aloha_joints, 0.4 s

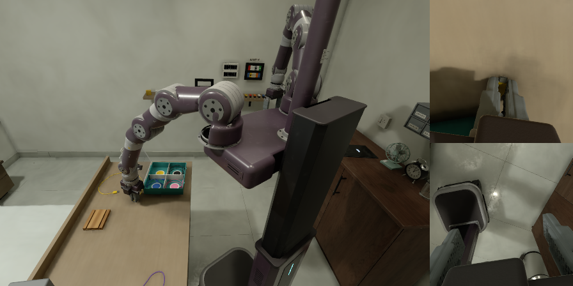R joints 38 23 32 100 0 25 -38, 343 -409 357, 0 0 -100, 0 -100 0, 94. L joints 29 99 22 33 10 21 87, 452 387 14, 10 -2 -100, 82 57 7, 9. Torso joints 981. Base. Camera -366 533 815, 67 -52 -53, -59 -81 4
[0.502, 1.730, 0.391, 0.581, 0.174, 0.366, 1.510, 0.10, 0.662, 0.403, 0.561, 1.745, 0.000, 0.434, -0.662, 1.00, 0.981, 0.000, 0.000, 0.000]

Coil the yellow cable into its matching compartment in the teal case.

[0.551, 1.546, 0.499, 0.720, 0.192, 0.349, 1.494, 0.00, 0.663, 0.400, 0.562, 1.748, 0.001, 0.432, -0.664, 1.00, 0.981, 0.000, 0.000, 0.000]
